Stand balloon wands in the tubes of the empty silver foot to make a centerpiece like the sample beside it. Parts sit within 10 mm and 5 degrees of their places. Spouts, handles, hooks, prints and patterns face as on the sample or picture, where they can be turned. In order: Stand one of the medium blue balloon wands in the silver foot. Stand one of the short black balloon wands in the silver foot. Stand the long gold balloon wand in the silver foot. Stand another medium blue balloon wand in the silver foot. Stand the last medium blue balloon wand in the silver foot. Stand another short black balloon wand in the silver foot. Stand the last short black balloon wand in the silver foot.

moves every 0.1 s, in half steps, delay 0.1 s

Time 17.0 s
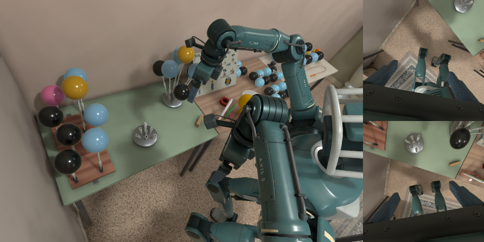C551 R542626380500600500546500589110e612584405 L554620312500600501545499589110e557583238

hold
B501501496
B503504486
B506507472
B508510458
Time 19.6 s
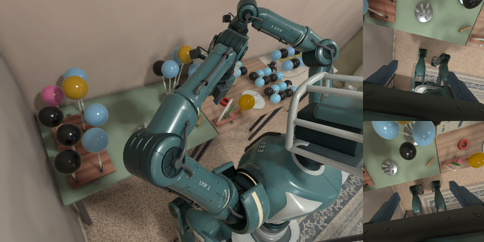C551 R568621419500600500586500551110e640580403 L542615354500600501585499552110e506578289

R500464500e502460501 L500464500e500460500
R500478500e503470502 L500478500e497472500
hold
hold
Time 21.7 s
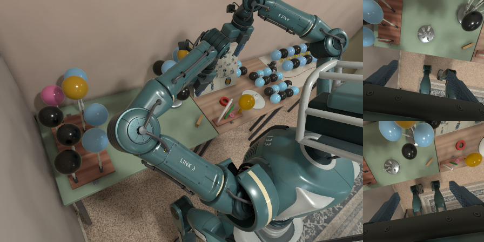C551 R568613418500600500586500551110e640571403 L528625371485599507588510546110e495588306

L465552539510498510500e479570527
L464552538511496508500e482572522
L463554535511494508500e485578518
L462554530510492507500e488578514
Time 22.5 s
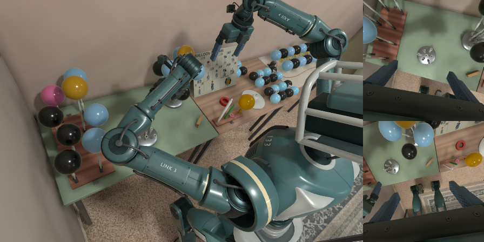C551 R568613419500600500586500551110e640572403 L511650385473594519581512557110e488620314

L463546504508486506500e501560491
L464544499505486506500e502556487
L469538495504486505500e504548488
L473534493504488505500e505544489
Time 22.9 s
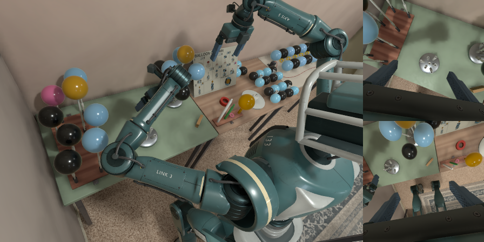C551 R568613418500600500586500551110e640571403 L502661385466592520573512567110e488637311

L476530493503490507500e505538489
L479524492501490506500e504530491
L486518492502492504500e505522493
L491512496e503514495
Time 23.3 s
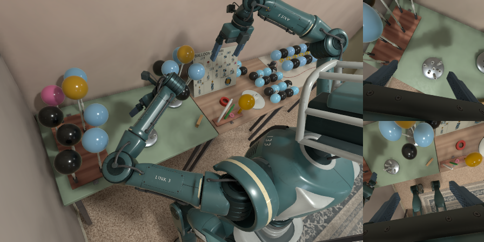C551 R568613419500600500586500551110e640571403 L498666384461590519567514573110e489644309

L495506497500498500500
L498502499500498500500
hold
L500500500
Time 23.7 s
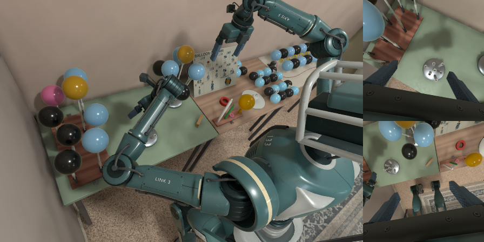C551 R568613419500600500586500551110e640571403 L497667383461590519566514574110e490644308

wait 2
L500502503
L500506510504500501500e503510502
L501512520512500501500e509524504
L500516527514502500500e512534501
L500520532519500501500e516542499
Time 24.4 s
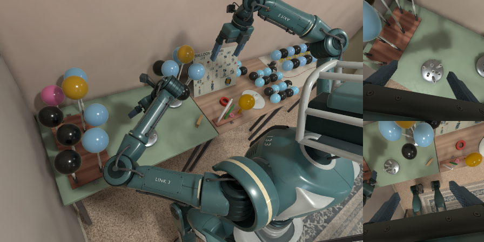C551 R568613419500600500586500551110e640571403 L497669386461589522566511574110e490647308

L497524535522498503500e520550497
L494526537525498503500e525558496
L489528534527496504500e531564490
L483532527527494507500e538568485
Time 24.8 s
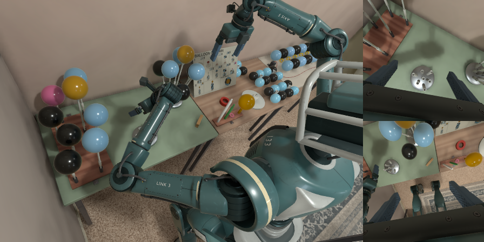C551 R568613419500600500586500551110e640571403 L496674393459584536566499575110e495658308

L476534520527490507500e545572478
L467538509526486508500e550572471
L459540493521484512500e554570465
L453542477518482515500e558566460
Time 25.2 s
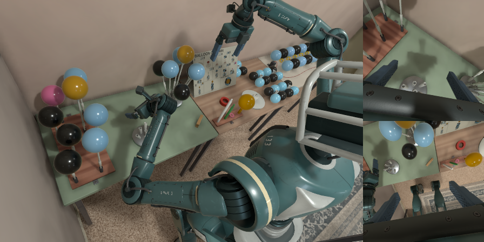C551 R568613419500600500586500551110e640571403 L491682398452573548560487579110e504674303

L450544463515480518500e559560454
L450546450509480519500e561552452
L450546438503480520500e562546450
L453544431499482519500e561538452
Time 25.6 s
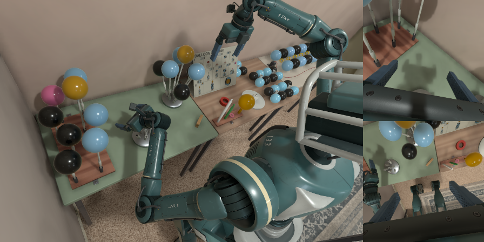C551 R568613419500600500586500551110e640571403 L479694388435560547548485586110e521689291

L460540428496484519500e557528454
L466534430495484518500e549522458
L473528437494486515500e541516465
L480522449492490511500e534510473
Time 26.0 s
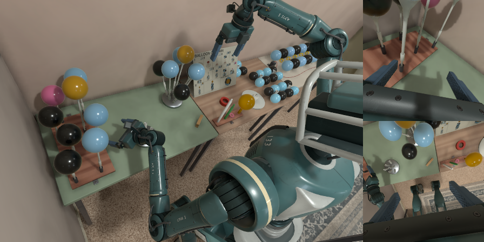C551 R568613418500600500586500551110e640571403 L471701374424553537540493591110e530694283

L486516461493494510500e525506481
L493510475497496505500e515504489
L497504490499498502500
hold
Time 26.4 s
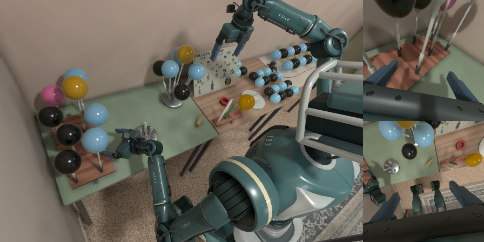C551 R568613418500600500586500551110e640571403 L467705365418549531535500594110e535695278

hold
L483508503498498499460
L467516506497498498460
L458518507497498498460
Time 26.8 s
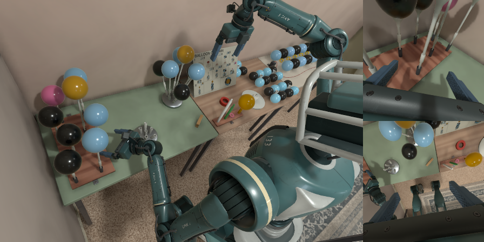C551 R568613418500600500586500551110e640571403 L466706365418549530534500594104e535695279

L457516509498498499460
L463512511498500499460
L470508511500500500460
L484504506500500500461
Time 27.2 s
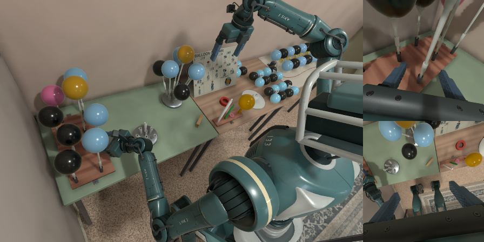C551 R568613419500600500586500551110e640571403 L457710367418550528533502594068e531694283

hold
L500500500
hold
hold
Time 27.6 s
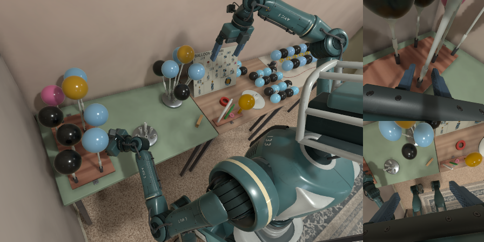C551 R568613418500600500586500551110e640571403 L455710368418550528533502594032e530694284

L500500500500500500477
hold
hold
hold
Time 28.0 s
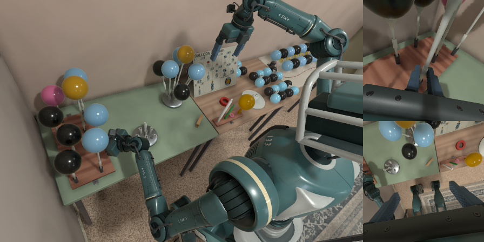C551 R568613419500600500586500551110e640571403 L455710368418550528533502594011e530694284

L500496500
L500484500
L502470501500500500496
L502458501
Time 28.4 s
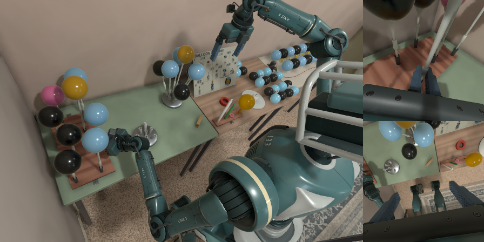C551 R568613419500600500586500551110e640571403 L455708368418550528533502594009e529693284

L500454503
L507462505
L515474506501502498500
L535484512501506496500e500500500
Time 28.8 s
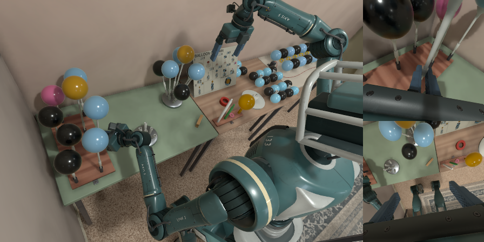C551 R568613419500600500586500551110e640571403 L456699369419551529534501594009e528693286

L555490519499508494500e507504505
L575494526499510492500e518508510
L587496532498512489500e523510516
L592498533498512489500
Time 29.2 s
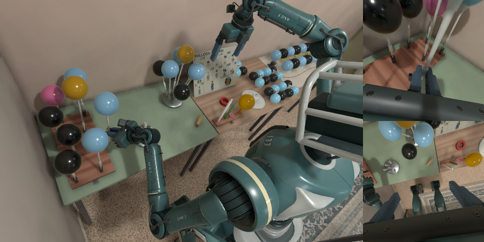C551 R568613419500600500586500551110e640571403 L470697374424555534540500591009e531694287

L594498534498514489500
L595498532498514486500
L593496531498514486500
L587498529498514489500e523508523
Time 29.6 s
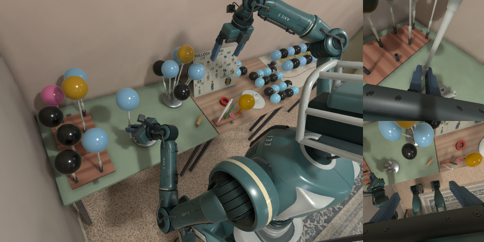C551 R568613419500600500586500551110e640571403 L491696381433562540550497587009e538697293

L580500529499512492500e521506522
L564500523500508493500
L545500517501506496500
L523500509
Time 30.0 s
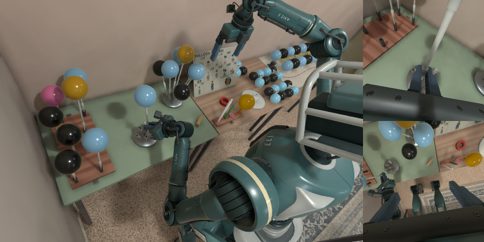C551 R568613419500600500586500551110e640571403 L507695386440566545556495583009e542698297

hold
hold
hold
L482500512
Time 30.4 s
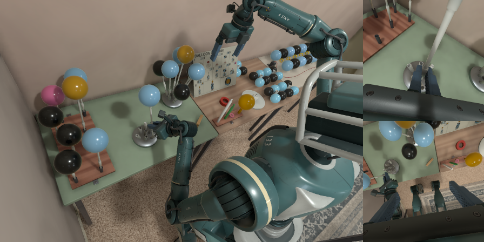C551 R568613418500600500586500551110e640571403 L509695387441567546557494582009e543698297

L463500525
L453500533
L448500536
L453500533
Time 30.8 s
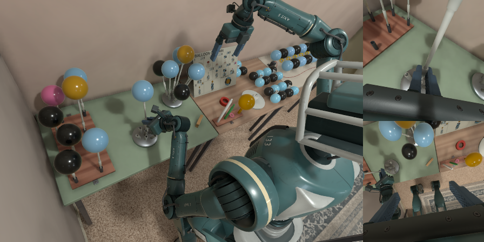C551 R568613419500600500586500551110e640571403 L501695393441567545557494582009e540697301

L463502525
L477510516
L487520508
L496522502
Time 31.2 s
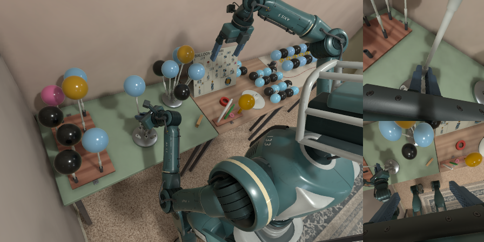C551 R568613419500600500586500551110e640571403 L493698398441567546557494582009e536695306

L503520500
L506522499
L506524499
L507528497e502502487
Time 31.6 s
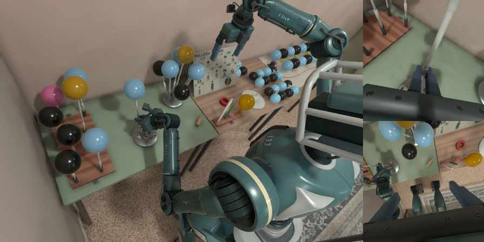C551 R568613419500600500586500551110e640571403 L494702398441566546557494582009e537696304

L507532497
L507528497
L504520498
L503510500
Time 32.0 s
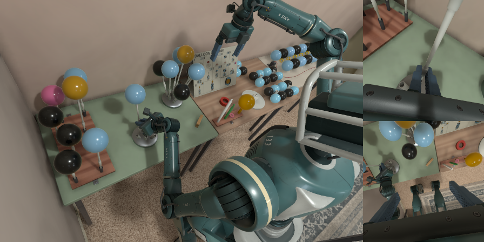C551 R568613419500600500586500551110e640571403 L495709397441566546557494582009e539696301

hold
hold
L503502500500500500520
hold
hold
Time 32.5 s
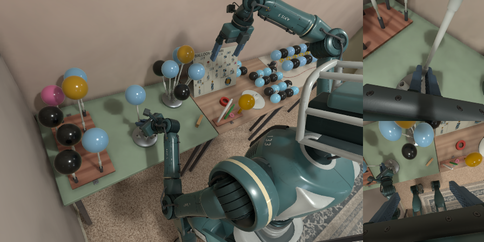C551 R568613418500600500586500551110e640571403 L495709397440566546557495582010e539697301

L497498500
hold
hold
L506498495
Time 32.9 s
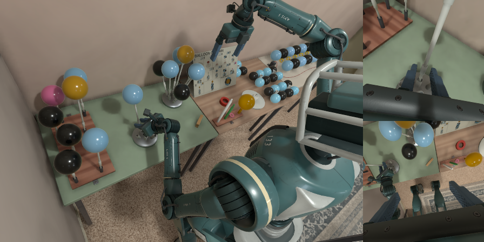C551 R568613419500600500586500551110e640571403 L495709397441566546557494582029e539697301

L520492485
L531488470
L531488456
L519488438500496503500
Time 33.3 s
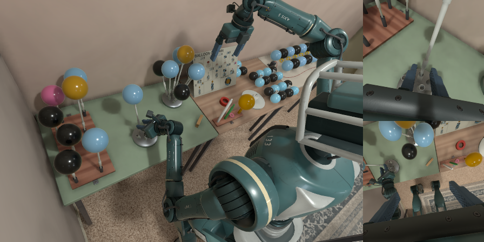C551 R568613419500600500586500551110e640571403 L500707392441566546557494582029e542698295

L499490418501494508500
L479494407503494510500e495494406
L463498406503494510500e488486402
L455500407503494510500e490478403
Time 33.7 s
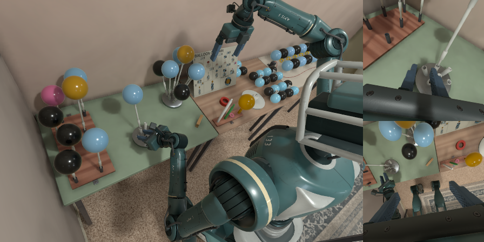C551 R568613419500600500586500551110e640571403 L499706376436563544554496584029e542698281

L449500408503494510500
L447498412501494508500
L443500414501494508500
L440502414503494507500
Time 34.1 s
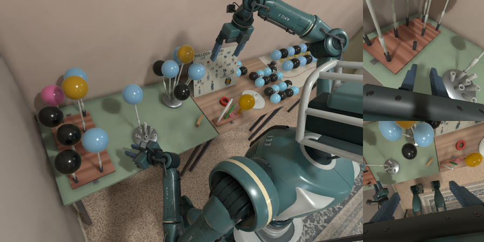C551 R568613418500600500586500551110e640571403 L488706356430558543550498586029e540692260

L439500416503494507500e497452424
L434500420503496507500e496450433
L431502425501496506500e497454444
L426504431501496506500e490458459
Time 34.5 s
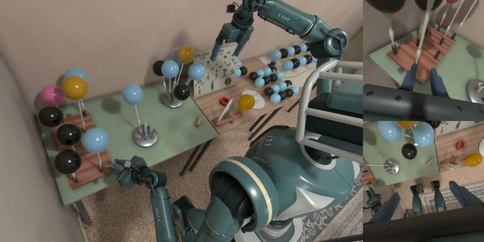C551 R568613418500600500586500551110e640571403 L472706334425553541547498588029e539679240

L418504443
L414508462500498503500
L417510486
L428512505499498502500
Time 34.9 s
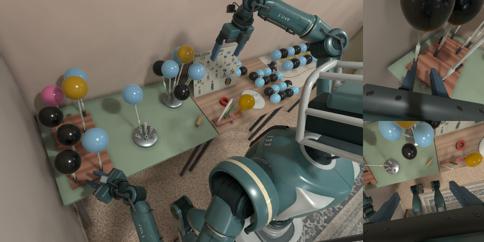C551 R568613418500600500586500551110e640571403 L456707324423550540545498589029e535673237

L444510517
L459510520
L467508519
L478506511e478496514
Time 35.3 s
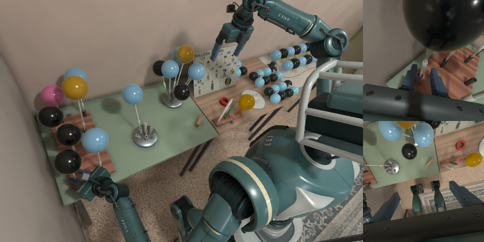C551 R568613419500600500586500551110e640571403 L442710327423550539544499590029e525674244

L489502505
hold
hold
L501500498500500500477
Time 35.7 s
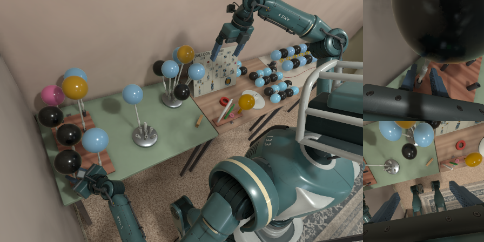C551 R568613418500600500586500551110e640571403 L440710328423550539544499590029e523673244

hold
L500500500
hold
hold
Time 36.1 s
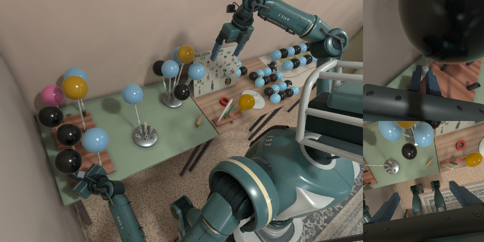C551 R568613418500600500586500551110e640571403 L440710328423550539544499590010e524673244

hold
L502498501500500500496
L502482501
L500464503
L500452500
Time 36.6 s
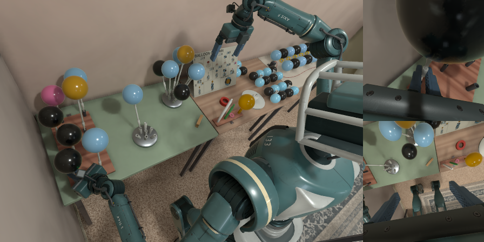C551 R568613418500600500586500551110e640571403 L440706328422550539544500590010e522671243

L501450498
L510462492503500500500
L523478484506496502500
L546486473509494504500e553514474
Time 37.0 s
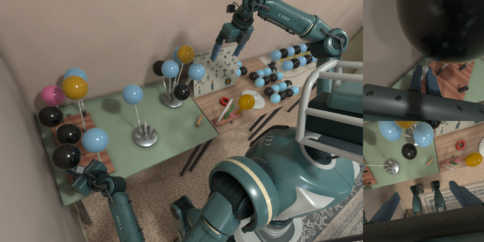C551 R568613419500600500586500551110e640571403 L442698326422549539543497590009e524669240

L569488465510492502500
L588492469510490502500
L598494483509490504500
L600498507
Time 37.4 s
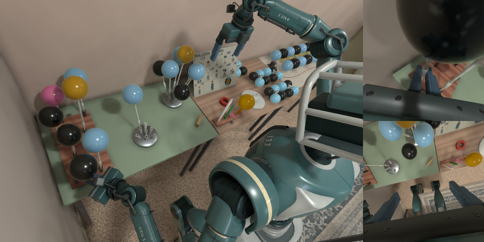C551 R568613418500600500586500551110e640571403 L461696320418544537538491592009e544675235

L598500527500498500500e566532514
L590504549496500499500e535536530
L581506566492502497500
L571506579487506494500
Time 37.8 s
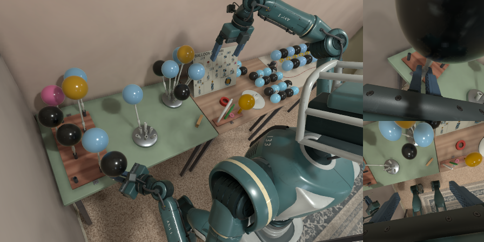C551 R568613418500600500586500551110e640571403 L479696328418545536537493593009e553681238

L562506585485510494500
L554506590483510496500
L549506593482510495500
L546504598483512493500e478538612
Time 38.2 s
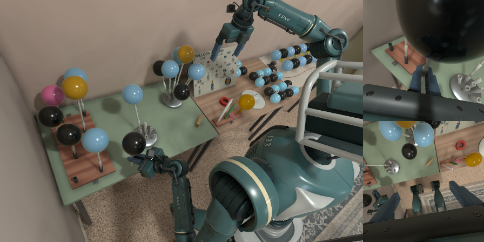C551 R568613418500600500586500551110e640571403 L495697351423553535544505590009e551695262

L543504599483512493500e480528613
L540506599480512493500e489518617
L538504600480514493500e494510616
L538502600480514493500e497502613
